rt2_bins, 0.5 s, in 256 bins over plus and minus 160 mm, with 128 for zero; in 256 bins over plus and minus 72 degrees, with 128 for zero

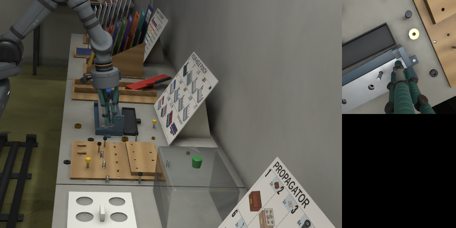R 525 122 42, 17 -5 -98, 25 -96 9, 16. Base. Camera 396 -1597 742, 19 92 -35, 98 -16 12

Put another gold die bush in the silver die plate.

0 128 128 132 128 128 128 193 128 128 128
